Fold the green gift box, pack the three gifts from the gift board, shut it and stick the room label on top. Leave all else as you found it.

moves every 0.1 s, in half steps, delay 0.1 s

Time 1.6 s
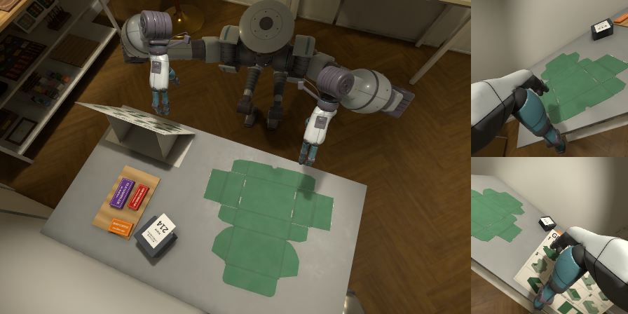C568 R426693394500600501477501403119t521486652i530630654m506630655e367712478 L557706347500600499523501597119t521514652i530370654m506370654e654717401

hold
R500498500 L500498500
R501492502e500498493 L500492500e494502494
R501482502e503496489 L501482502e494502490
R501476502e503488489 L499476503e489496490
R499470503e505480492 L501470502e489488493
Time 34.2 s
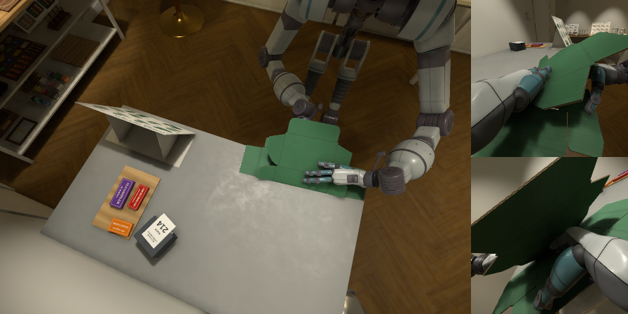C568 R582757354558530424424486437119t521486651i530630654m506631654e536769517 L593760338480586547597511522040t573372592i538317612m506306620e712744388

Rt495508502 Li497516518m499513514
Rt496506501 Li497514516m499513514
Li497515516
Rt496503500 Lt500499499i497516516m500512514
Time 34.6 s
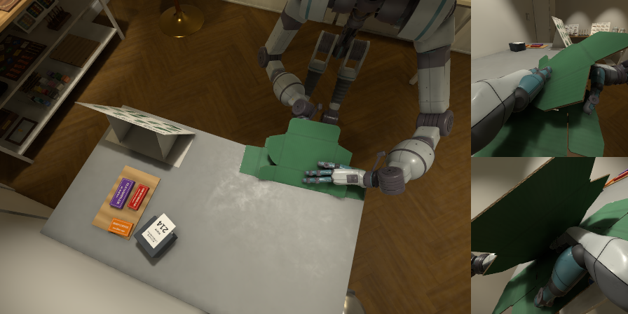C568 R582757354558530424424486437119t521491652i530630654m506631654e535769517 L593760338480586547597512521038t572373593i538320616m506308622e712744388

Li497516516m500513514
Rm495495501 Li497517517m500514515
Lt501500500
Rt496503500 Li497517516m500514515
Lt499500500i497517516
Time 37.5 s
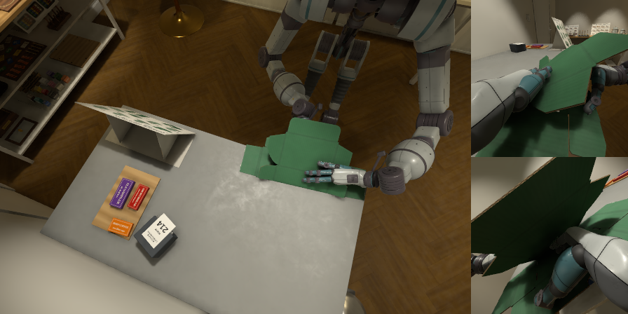C568 R582757354557530424424486437118t522491651i530630654m506629655e536769518 L592759338479586546597512521035t573372592i538323619m506311626e712744388

Lt499500500
hold
Lt499500500
hold
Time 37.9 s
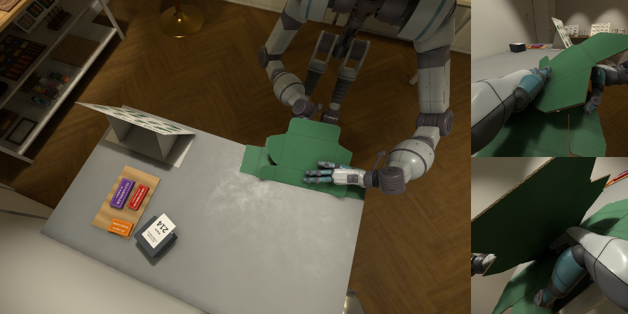C568 R582757354558530424424486437118t522491651i530630654m506630654e535769517 L592759338479586546597512521035t572372592i537323619m506311626e712744388

Lm500512513
hold
Rm493501500 Li497516516
hold
Li497516515
Lm500513512
hold
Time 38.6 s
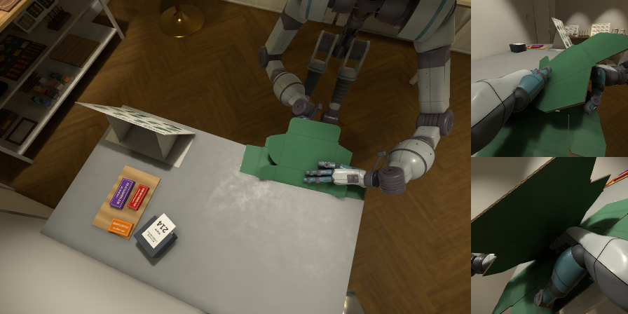C568 R582757354558530424424486437118t522491651i530630654m506630654e535769517 L592759338479586546597512522035t572372592i537323620m506311626e712744388

Li497515514m500512511
Rm494502500
hold
Lm500511511
hold
hold
Li497514514
hold
hold
Li497514513
Rm494502500
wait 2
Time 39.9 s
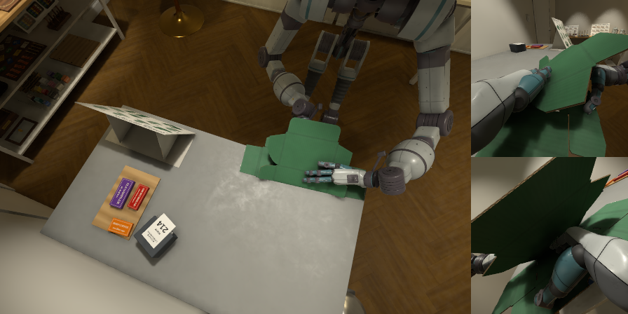C568 R582757354558530424424486437118t522491651i530630654m506630655e536769518 L593759338479586547597512521035t572372592i538323619m506310625e712744388

hold
Rm494503500
hold
Lm500511512
hold
Rm494503499
hold
Lm500511511
L501512506510504485500
L498488501520498486500
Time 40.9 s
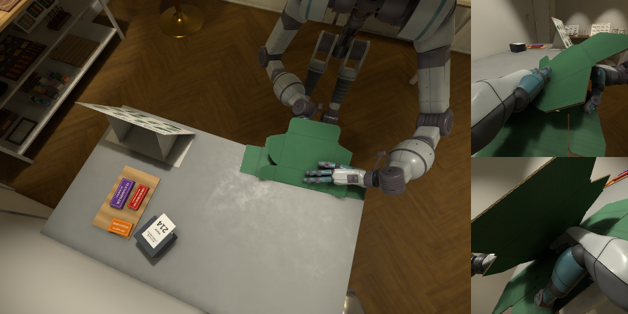C568 R582757354558530424424486437118t522491651i530630654m506630655e535769518 L593759338479586547597512522035t572372592i538323619m506310626e711744388

L493474497530494487500m500511511
L492476495533492492500i498511510
L489482493534490498500i499510508
L486484485532488502500i500504503m500505505
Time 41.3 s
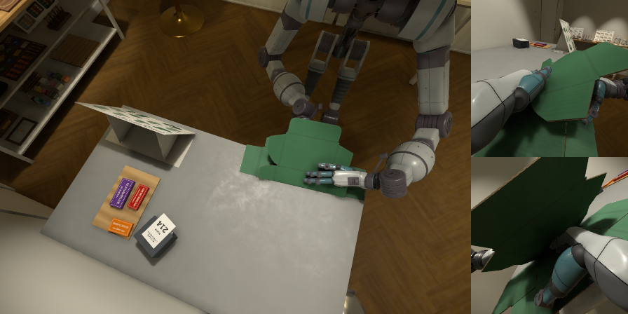C568 R582757354558530424424486437118t522491651i530630654m506630654e535769518 L591753338477576560595505529026t572372592i535334630m506318634e708744386

L483488468525490506500i500497498
L480494442515496510500i501494495m500494494
L478506424503500512500i501494495m500491492
L482520415490502511500i502492492m500491490
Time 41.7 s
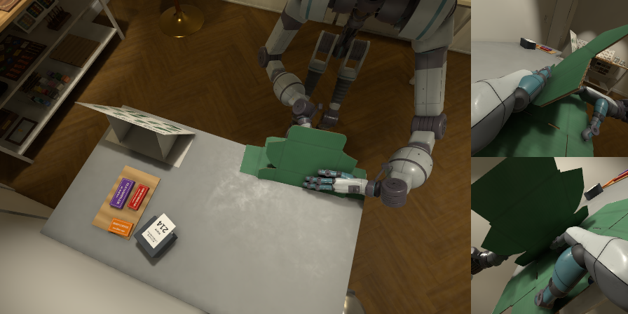C568 R582757354558530424424486437118t522492651i530630654m506631654e535769517 L587750330470565570594506535027t572372592i536332629m506318634e699744381

L490532417481506507500i501492492m500495494
L499534417472510503500i501494494m500497496
L506536417468512501500m500496495
L508534416465512500500
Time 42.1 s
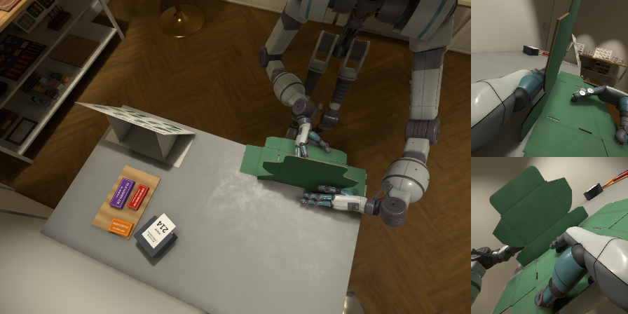C568 R582757354558530424424486437118t522492651i530630654m506630654e535769517 L586756313470573561595516528034t572372592i537323620m506313630e690739373

R498504497 L508534416465512500500
R498484497 L507532414466512502500
R495472496508498502500t499503503i500497501m499497500 L516528425469512500500
R492474498518492510500t501501502i500495501m504494500e400470450 L532516448474510499500
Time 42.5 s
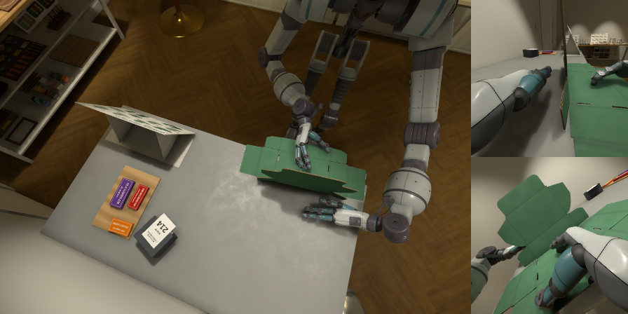C568 R582755353558531424424488437118t520492651i530630654m501632654e532769515 L588763294473585545596523514034t572372592i537323620m506313629e683732366

R488484500525484518500 L548508467477508500500
R487492501528482523500i500498500m502500500 L555506474479508501500
R488494500527480526500t500504501i500498501m501499501 L556506476481508500500
R490494499525480527500t500499500i500499500m500497500 L556504473481508500500
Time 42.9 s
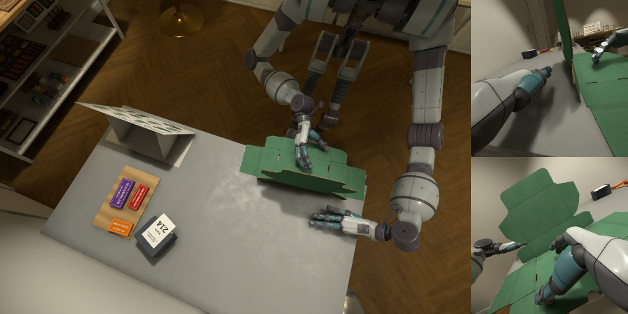C568 R579753354559550437432489428112t521493653i530624655m506627654e507759501 L598765286476591532597524504034t572372592i538323620m506313629e688730365

R487494498525480527500t500499500 L556504473481508500500
R487494498524480528500 L555504474481508500500
R489494497522480529500 L553502475481508500500e532488499
R489494497522482529500 L553502475481508500500e532488499
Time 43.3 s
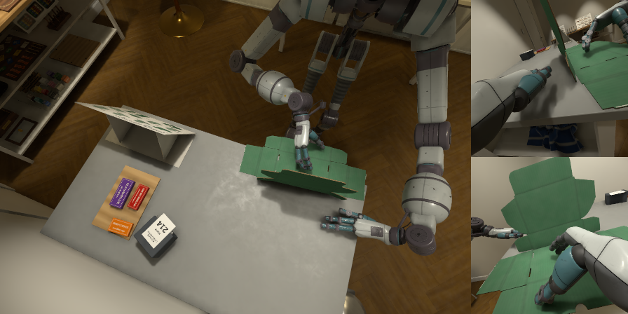C568 R577752354554571455445490417110t521493653i530623655m506624654e492748487 L609766280477595521597525494034t572372592i538323620m506313629e694728364

R491494496520482530500 L554502484484506500500e535494507
R491494496518480531500 L547502505489504502500e541504518
R492496498514484524500 L535502516493502500500
R496498500510492513500 L517502513497502499500
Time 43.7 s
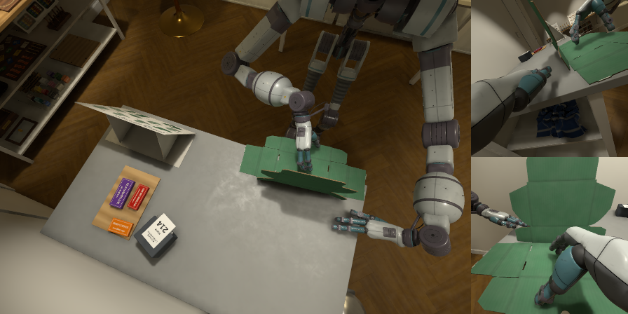C568 R574752354542586472458491410110t521493653i530623655m506624654e485739474 L620766278477597511596524488034t572372592i538323620m506313629e702728367

hold
R499502498500498500500 L498502501
R499502498
hold
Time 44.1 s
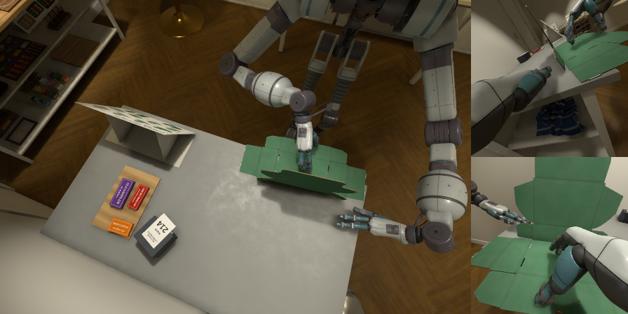C568 R573752354540588475461492408110t521493653i530623655m506624654e485739473 L621766279477597511596524487034t572372592i538323620m506313629e702728367

R500498500503498505500 L504502511
R496498498509490518500e488476465 L513502530
R492498495512484528500 L516504535
R491498496512482532500 L511502522
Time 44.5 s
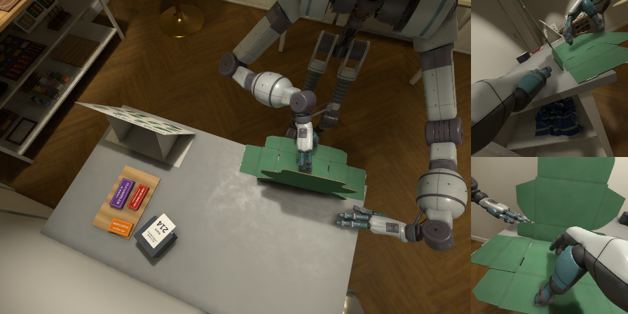C568 R572752354534592480466492406110t521493653i530623655m506624654e483735467 L622767283478597511596524487034t572372592i538323620m506313629e707729371

R492498498512480532500
R491498496511480533500
R490498494510480532500
R491500496508480533500e492468456
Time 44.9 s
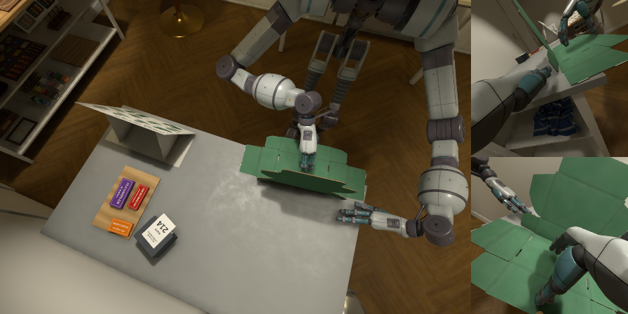C568 R569752354513599491481493402110t521493653i530623655m506624654e482729457 L623767285478597511596524487034t572372592i538323620m506313629e708730371

R487498498505476525500e484464473
R480498498503470512500
R473500498502464503500
R470500497500462500500
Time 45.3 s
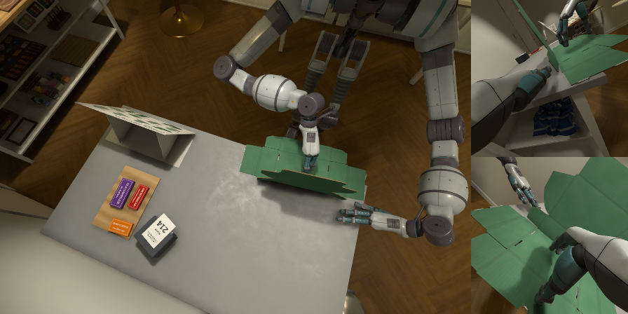C568 R566752354500600495502495400110t521493653i530623655m506624654e477721455 L623767285477597511596524487034t572372592i538323620m506313629e708730371

R471500494502460499500
R473498490502460499500
R474498488501462497500
R472500489501462497500
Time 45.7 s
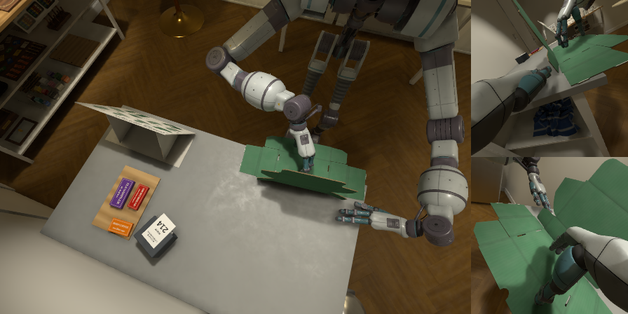C568 R560752352500600496531496405110t521493653i530623655m506624654e470713460 L623767285477597511596524487034t572372592i538323620m506313629e708730371

R472500489502462499500
R473500486502462499500
R476500484501460497500
R478500483502460499500
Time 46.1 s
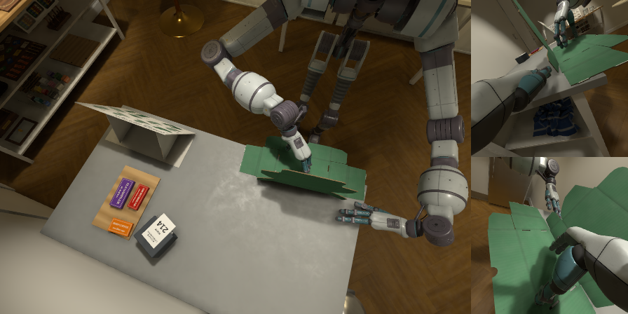C568 R554752350501600497556497417110t521493653i530623655m506624654e467707460 L623767285478597511596524487034t572372592i538323620m506313629e708730371

R478500483502462499500e496476481
R479498480502462499500
R479500480500462500500
R481502479501462502500 Lm500497496
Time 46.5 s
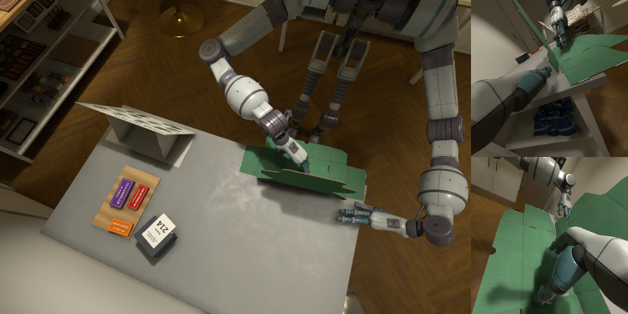C568 R550752346502600498577497437110t521493653i530623655m506624654e467703455 L623767285478597511596524487034t572372592i538323620m506313629e708730371

R482502478501462502500
R486498476501462502500
R489506481503468501500
R494520490
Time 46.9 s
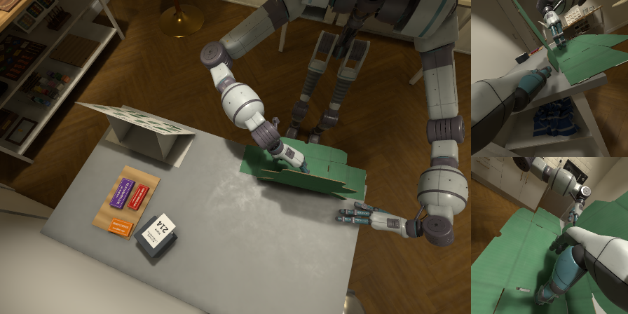C568 R546752341502600499592498461110t521493653i530623655m506624654e470703447 L623767285478597511596524487034t572372592i538323620m506313629e708730371

R498530497500496500500
R498532501
R498526501
R500518500
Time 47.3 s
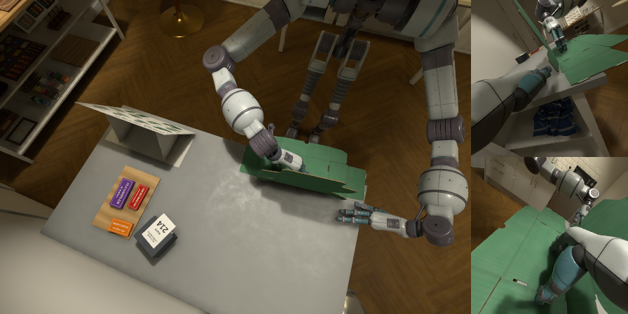C568 R546756341502600499594498465110t521493653i530623655m506624654e471705447 L623767285478597511596524487034t572372592i538323620m506313629e708730371

R498518501
R498518501502500499500
Rm500500501
hold
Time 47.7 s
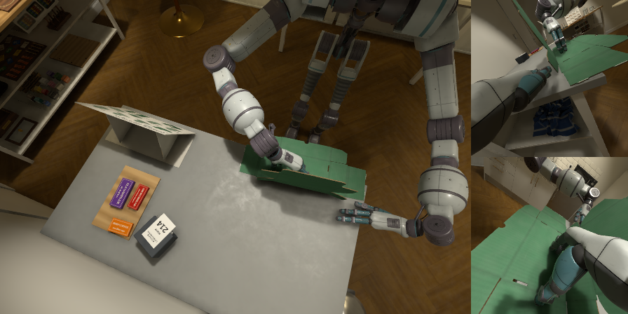C568 R546757341501600499594498465111t521492653i530623655m506623654e471705447 L623767285477597511596524487034t572372592i538323620m506313629e707730371

hold
Rt501502500 L498500497
hold
Rm500500501 L498500497
hold
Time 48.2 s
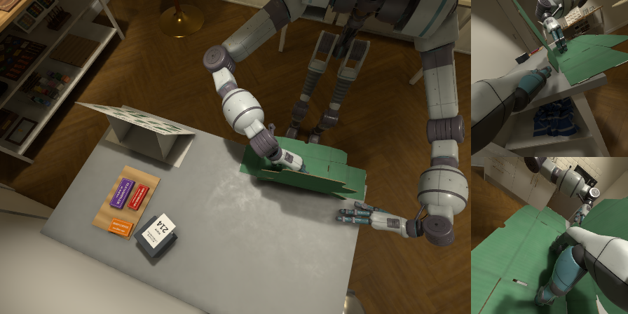C568 R546756341502600499594498465111t521492653i530623655m506623654e471705447 L623767285477597511596524487034t572372592i538323620m506313629e707730371

hold
Rt501503501 L484508533492502502500
L473512565483502503500
Rm500500502 L492510572
L517498560
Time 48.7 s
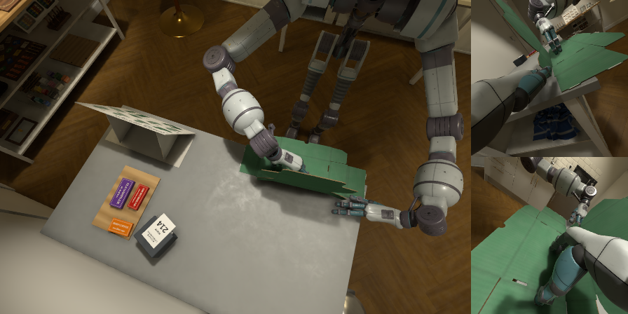C568 R546756341502600499594498465111t521492653i530623655m506624654e471705447 L620768295477597503596523485034t572372592i538323620m506313630e714735379

L521494555
L510490557501502502500i500499498
Rt500503501 L498488559i501499498
Rm499500500 L492488561i502499498
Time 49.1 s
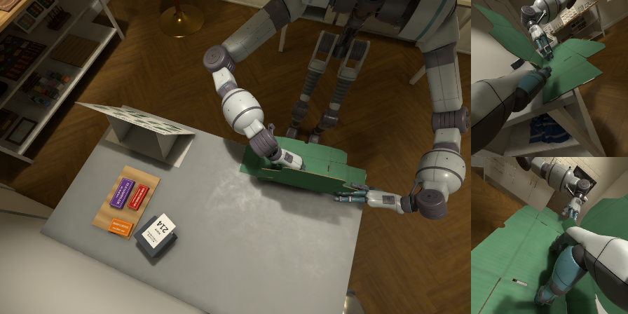C568 R546756340502600499593497465111t521492653i530623655m506623655e471705447 L623766307476597503596524485034t572372592i536323620m506313630e723736387

Rt500504501 L493492562i503499499
L494496560
L481498551i502500500
Rt501504501 L463498539i500501501m501497496
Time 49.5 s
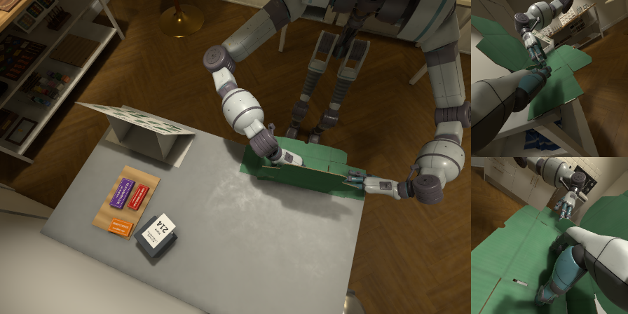C568 R546756341502600499594498465111t521492653i530623655m505623655e471705447 L621764319476597503596524485034t572372592i539322619m506314630e729738394

L447502520m501497495
L440508501m501496494
L440510482i499500500m500495493
L446512472m500495492
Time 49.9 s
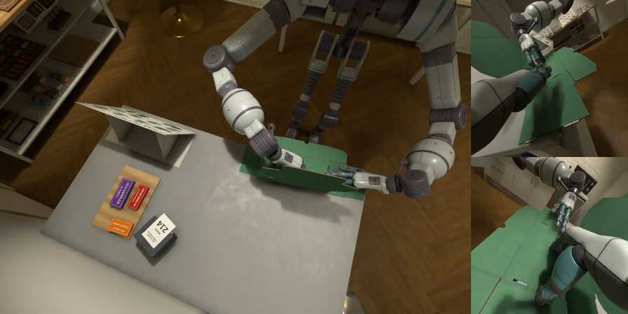C568 R546756341502600499594498465110t521493653i530623655m505623654e471705447 L610765321476597504596524484033t572372592i538323619m507314630e722741391

L468508477m500495492
Rm500500501 L489506490m499496492
Rt501504501 Lm499496492
Lm499500496
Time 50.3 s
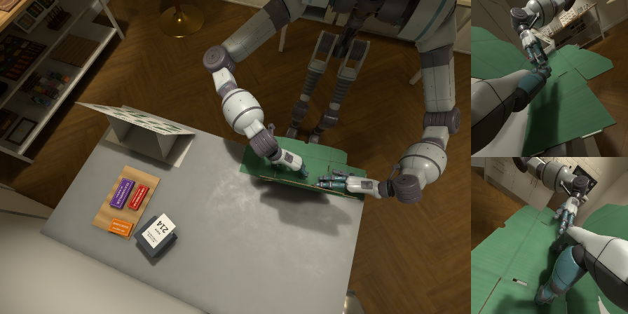C568 R546756341502600499594498465110t521493653i530623655m506624655e471705447 L606766319476597504596524484035t572372592i537323619m507310624e717741389

Lm499499496
hold
hold
Lm499500500
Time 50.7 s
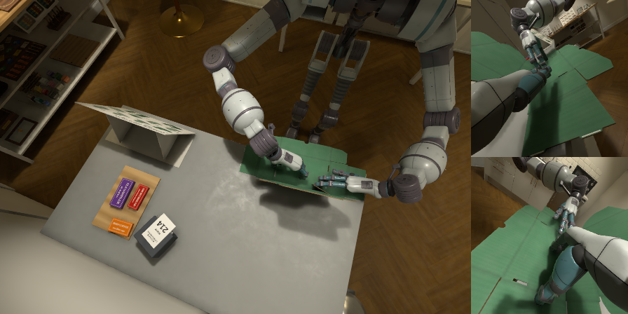C568 R546756341502600499594498465110t521493653i530623655m506624655e471705447 L606766319476597503596524484036t572372592i537323619m507309620e718741389

L523504500m499500501
L567506502m499500502
Rm500499500 L598504493m499501503
L605494473m499502504
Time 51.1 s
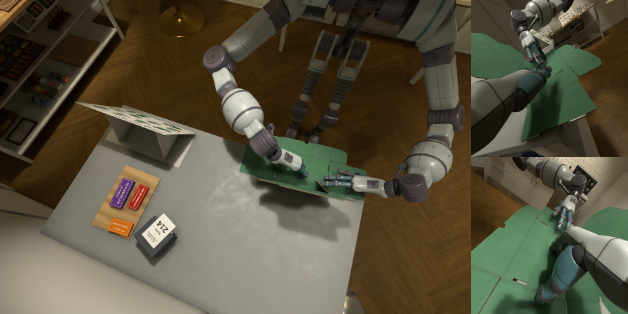C568 R546756341502600499594498465110t521493653i530623655m506624655e471705447 L618767319476597503596524484036t572372592i537323619m506309622e726739393

R500520500 L591488450m500503505
L572484434
L541486417m501500501
L504490402
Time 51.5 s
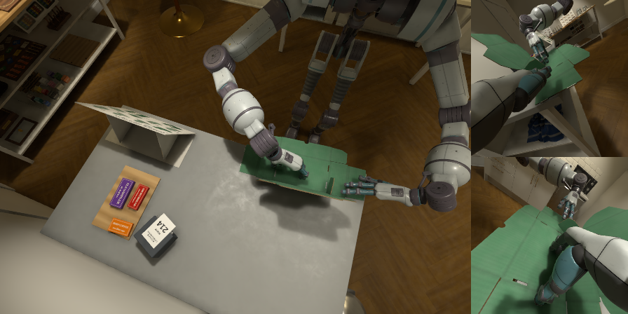C568 R546756341501600499594498465110t521492653i530623655m506624654e471705447 L633763306475597503595525484034t572372592i537323619m506311626e729734389

L464496408501502497500
L427496436
L405498473
L393498503
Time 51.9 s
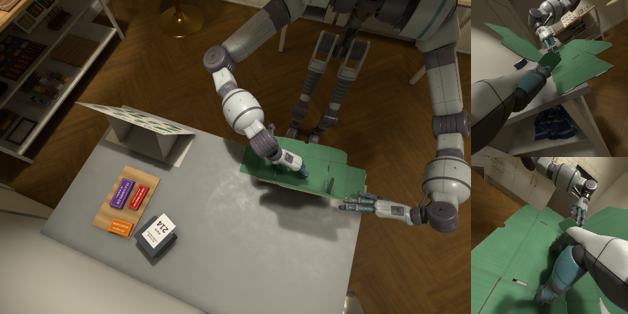C568 R546756340501600499594498465110t522492653i530623655m506624654e471705447 L621762293476597505595525483035t572372592i537323619m506311626e713733377

L399500523
L422500533
L454502539
Rt500504500m499499501 L485502546
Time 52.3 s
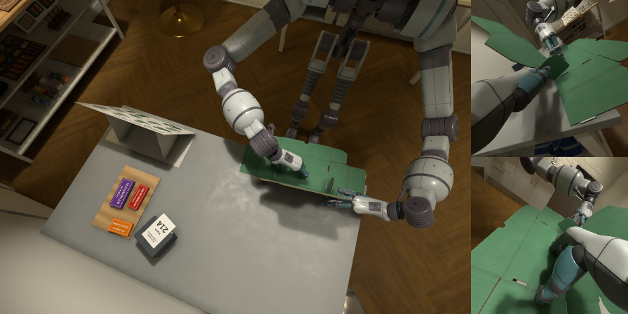C568 R546756340501600499594498465110t522493653i530623655m506624654e471705447 L605762299477597504596524484035t572372592i537323619m506311626e707736377

L502502538i501500500
L504502519
Rt501505501m499499502 L508502486
L521502450i503499500
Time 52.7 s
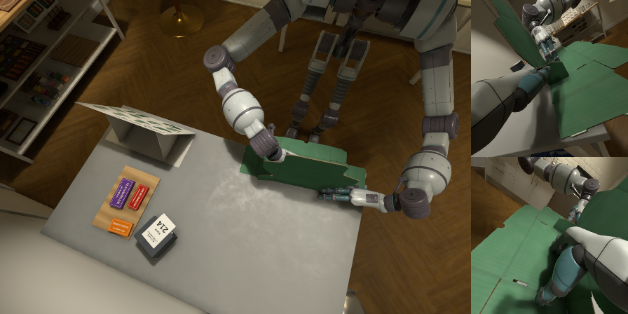C568 R546756341502600499594498465111t521492652i530623655m507624654e471705447 L606762303476597504596524484035t572372592i537323620m506311626e710737379

L545502436
Rm498498501 L571506448
Rt501505502 L566506470i499500499
Rt501505502 L534504487i499501500
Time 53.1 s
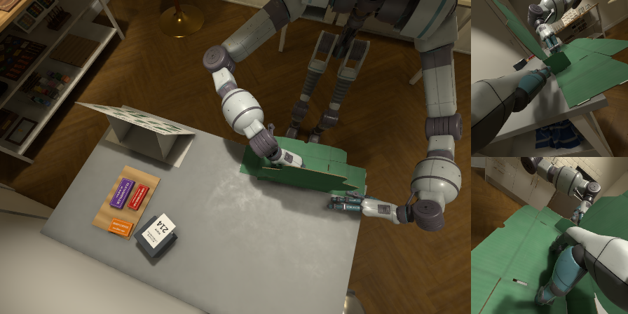C568 R546756341502600499594498465111t521492653i530623655m507623655e471705447 L618762293476597504596525483035t572372592i538322620m507311626e712733377

L506502494
Rt502506501m498499500
hold
Rt501503501i500498500m499499500 L499502498
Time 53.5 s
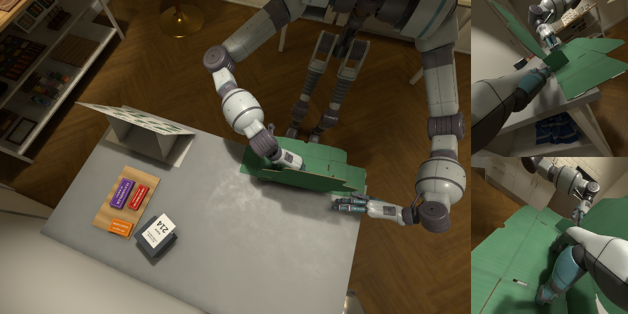C568 R546756341502600499594498465110t521493653i530623655m506624654e471705447 L619762293476597504596524483035t572372592i537323619m507311626e712733377

Rt500507502i500495501m500497501 L505502501
Rt500505501i500497500m500498500 L540502516e541494518
R498522501i500499500 L573500533
L578502561
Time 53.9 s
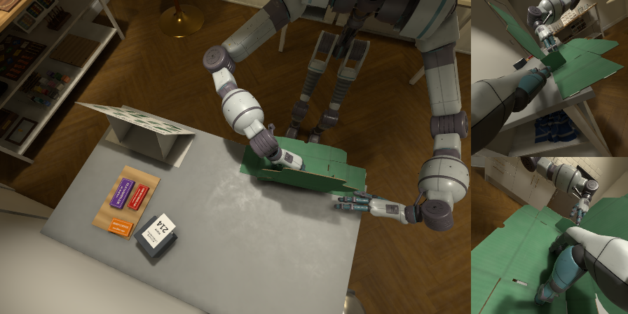C568 R546757341501600499594499465108t521493653i530619655m507624654e471705447 L627762296476597503596524483035t572372592i537323619m507311626e720732381

Rt500504501i500501500 L559506584
Rt500504501i500502500m499499501 L540508595
Rt501503501 L529506599
L520508604503500501500
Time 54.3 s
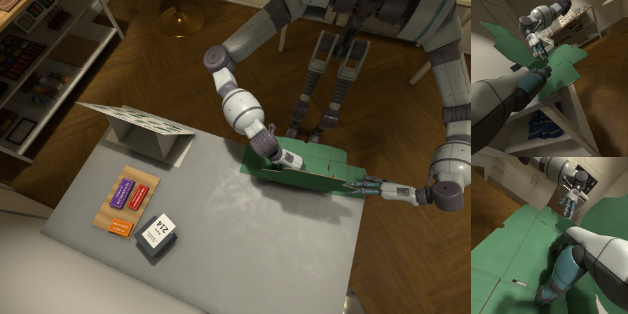C568 R546757341501600499594499465110t521492653i530622655m506624654e471705447 L637763316476597503596524484035t572372592i537323619m507311626e737733396

L513510604502498503500
L500512605501492506500
L486514606502488508500
L479514606503486510500
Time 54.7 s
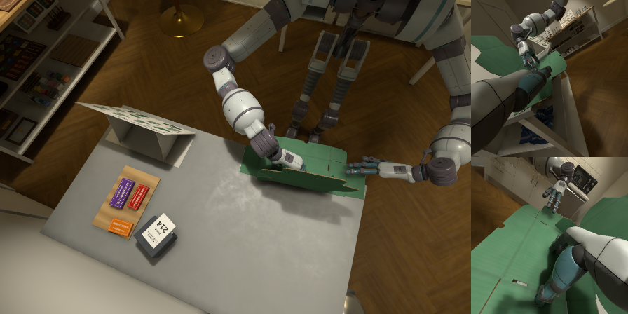C568 R546757341501600499594498465110t521492653i530622655m506623654e471705447 L638765338473596501596527489035t572372592i537323619m507311626e750733414

L476514605502486511500
L476514605501486509500
L476514605501486509500
L477514602500486512500
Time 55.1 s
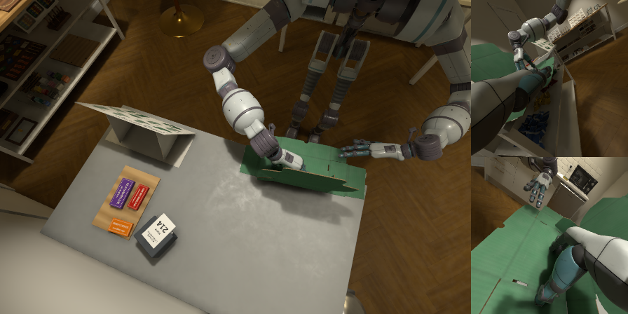C568 R546757341501600499594498465110t521492653i530622655m506623654e471705447 L633767361467594498594533500035t572372592i537323619m507311626e757734435

L474516601500486512500
L469524596501486509500
L460538585501486509500e479528601
L447558560501486509500e457546588
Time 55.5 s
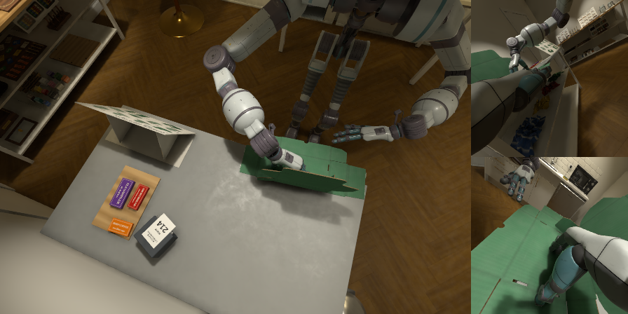C568 R546757341501600499594498465110t521492653i530622655m506623654e471705447 L627772381460592494591540510035t572372592i537323619m507311626e756737457

L436572533501486509500e439558569
R497522499 L427568502500488507500e426564537
L420554480499492505500e421566508
L422526463500496504500
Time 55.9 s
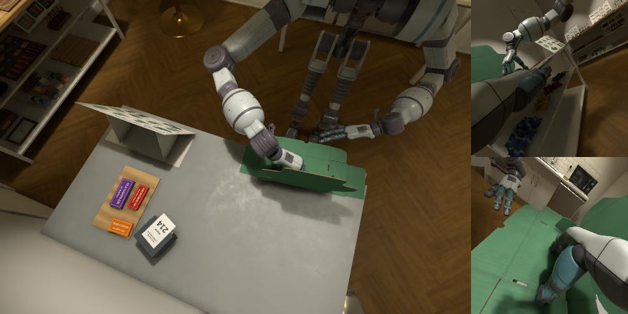C568 R546757341501600499594498465110t521492653i530622655m506623654e471705447 L612785383456589491588545517035t572372592i537323619m507311626e742750466

L428498457501498502500
L437474477
L443462502
L444456512m499499499e448532498
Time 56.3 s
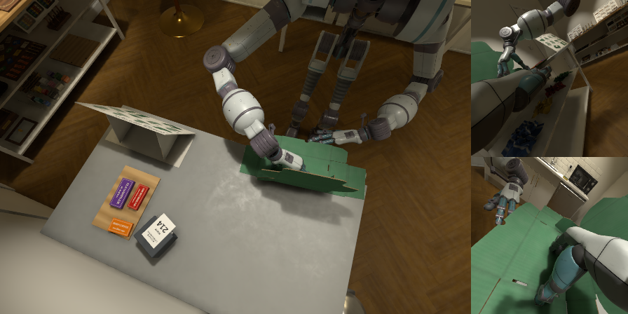C568 R546757340501600499594498465110t521492653i530622655m506623654e471705447 L598782379456589491587545518034t572372592i537323619m507312627e729759460

L444454508m499498498
L452450494
L464444479501500497500m498497497
L480438463503500489500m498497496
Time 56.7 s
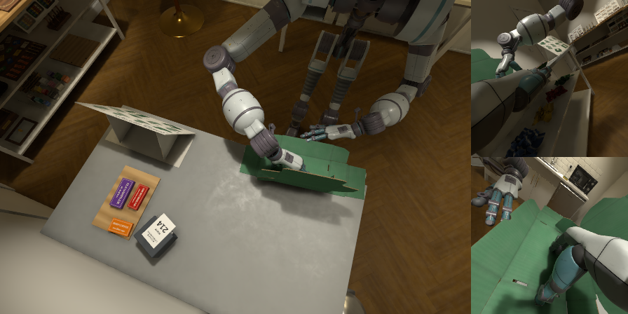C568 R546757341501600499594498465110t521492653i530622655m506623654e471705447 L588772379457590490588544518033t572372592i537323619m507313629e719765455

L492436447505500481500m498497496e453514402
L493446434506500475500m497496495e449508386
L492462428506498475500m496493492
L492484428507498477500m494492491
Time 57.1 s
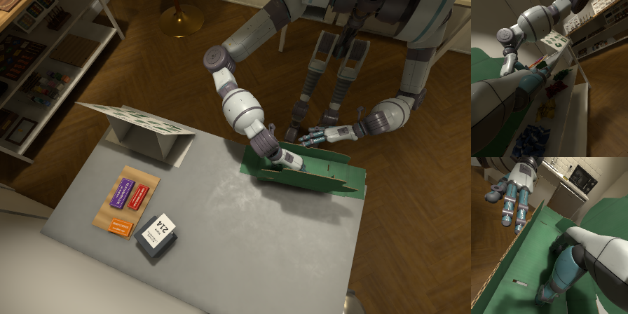C568 R546757340501600499594498465110t521492653i530622655m506623654e471705447 L587761368472596493594529518033t572372592i537323619m510314629e709766433

L492504432507498480500m493492491
L495526445505496485500m492495494
L494538459m491497496
L497532476m491499497
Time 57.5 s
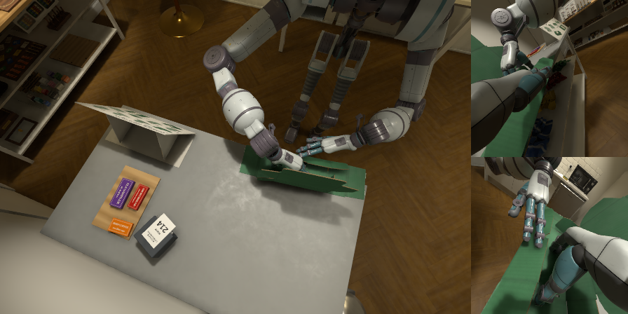C568 R546757340501600498594498465110t519492653i530622655m505623654e471705447 L586763358480598495596521518038t572372592i537323619m511304618e705765421

Lm489501501
Lm489502502
Lm488504506
Lm487505506
Lm486506508
